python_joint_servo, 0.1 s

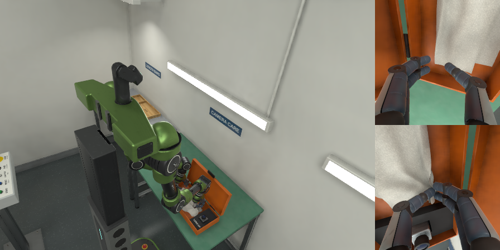R joints -14 7 67 7 -96 17, 475 -126 836, 30 -2 -95, 95 -7 30, 0, tips 0 -13 143, 12 0 144, -12 -1 146. L joints -22 8 71 7 -100 18, 466 64 861, 30 -2 -95, -95 8 -30, 28, tips 0 23 146, 12 -22 147, -12 -22 146. Torso joints 824. Base. Camera -329 -810 2225, 55 61 -56, 77 -63 7
right.servo_j([-0.236, 0.130, 1.166, 0.119, -1.669, 0.304])
right.gripper.move(0.000)
right.move_thumb(0.000, -0.013, 0.143)
right.move_index(0.012, 0.000, 0.144)
right.move_middle(-0.012, -0.001, 0.146)
left.servo_j([-0.389, 0.133, 1.242, 0.116, -1.749, 0.309])
left.gripper.move(0.028)
left.move_thumb(0.000, 0.023, 0.146)
left.move_index(0.012, -0.022, 0.147)
left.move_middle(-0.012, -0.022, 0.146)
torso.move(0.824)
base.move(0.000, 0.000, 0.000)

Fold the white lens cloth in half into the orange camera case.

right.servo_j([-0.236, 0.133, 1.161, 0.119, -1.667, 0.303])
right.move_thumb(0.000, -0.009, 0.142)
right.move_index(0.012, -0.002, 0.143)
right.move_middle(-0.012, -0.008, 0.142)
left.servo_j([-0.389, 0.129, 1.252, 0.115, -1.761, 0.311])
left.move_thumb(0.000, 0.022, 0.145)
